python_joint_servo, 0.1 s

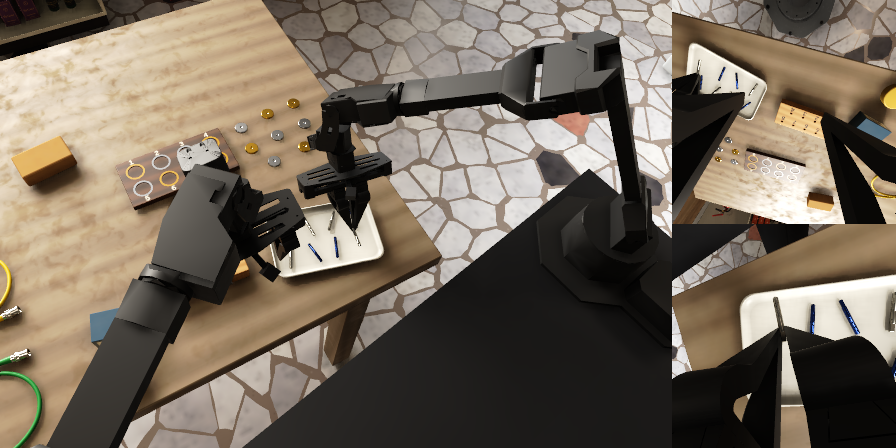R joints 36 35 84 24 81 44, 352 -154 52, -48 15 -86, 29 96 1, 4. L joints 56 22 69 4 82 44, 324 54 207, 1 -14 -99, 20 97 -13, 66. Camera 68 186 826, 33 -36 -87, -63 -77 8
right.servo_j([0.631, 0.606, 1.469, 0.424, 1.412, 0.776])
right.gripper.move(0.004)
left.servo_j([0.977, 0.385, 1.207, 0.068, 1.428, 0.769])
left.gripper.move(0.066)

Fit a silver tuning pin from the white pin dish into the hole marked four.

right.servo_j([0.684, 0.543, 1.479, 0.341, 1.350, 0.834])
right.gripper.move(0.000)
left.servo_j([0.926, 0.327, 1.343, 0.088, 1.265, 0.592])
